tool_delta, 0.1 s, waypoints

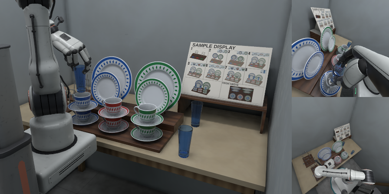R -319 306 1203, 11 96 24, 90 0 -43, 50, tips 22 30 176, 34 100 178, 9 102 178, -14 60 80, -31 60 72. Base. Camera 1367, 0 35 94, 100 -1 0

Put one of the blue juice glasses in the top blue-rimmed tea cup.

R489500539500500500485t501514498i499493499m500492498r500500500l501499500 B500500500
